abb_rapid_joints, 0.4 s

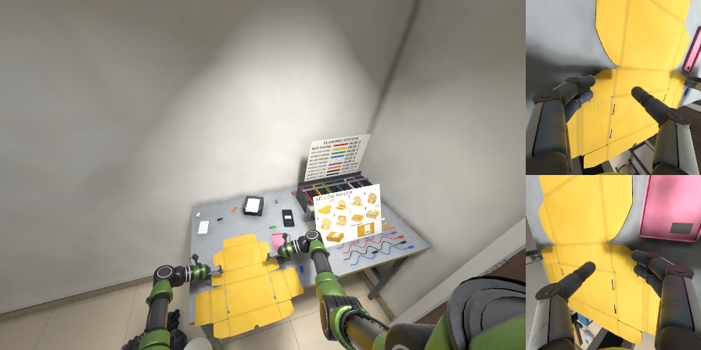R joints 16 20 54 69 -93 61, 588 -183 877, 19 50 -85, 4 -86 -50, 52, tips 0 -34 145, 12 33 146, -12 37 147. L joints 6 12 67 71 -81 71, 577 104 877, 22 -47 -86, 4 -87 49, 52, tips 0 34 145, 12 -33 146, -12 -36 147. Torso joints 755. Base. Head -13 37. Camera 120 -20 1775, 78 -18 -60, -22 -98 0
T_ROB_R: MoveAbsJ [16.1,20.4,54.2,69.2,-93.3,61.1], vmax, fine, tool0;
T_ROB_R: g_MoveTo 52.1;
T_ROB_R: Set_thumb [0.0,-34.2,145.1];
T_ROB_R: Set_index [11.5,33.2,146.4];
T_ROB_R: Set_middle [-11.5,36.9,147.0];
T_ROB_L: MoveAbsJ [6.5,12.1,66.8,71.4,-80.8,70.6], vmax, fine, tool0;
T_ROB_L: g_MoveTo 52.0;
T_ROB_L: Set_thumb [0.0,34.5,145.3];
T_ROB_L: Set_index [11.5,-32.9,146.2];
T_ROB_L: Set_middle [-11.5,-36.4,147.3];
Set_torso [755.2];
Set_base [0.0,0.0,0.0];
Set_head [-12.8,36.8];

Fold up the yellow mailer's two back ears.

T_ROB_R: MoveAbsJ [13.5,17.6,62.6,70.4,-93.0,67.3], vmax, fine, tool0;
T_ROB_R: g_MoveTo 47.1;
T_ROB_R: Set_thumb [0.0,-34.4,145.2];
T_ROB_R: Set_index [11.5,33.5,146.5];
T_ROB_R: Set_middle [-11.5,26.1,146.0];
T_ROB_L: MoveAbsJ [3.7,10.7,72.6,71.4,-79.6,75.5], vmax, fine, tool0;
T_ROB_L: g_MoveTo 47.2;
T_ROB_L: Set_thumb [0.0,34.7,145.3];
T_ROB_L: Set_index [11.5,-33.3,146.3];
T_ROB_L: Set_middle [-11.5,-25.4,145.3];
Set_base [0.1,-0.2,0.0];
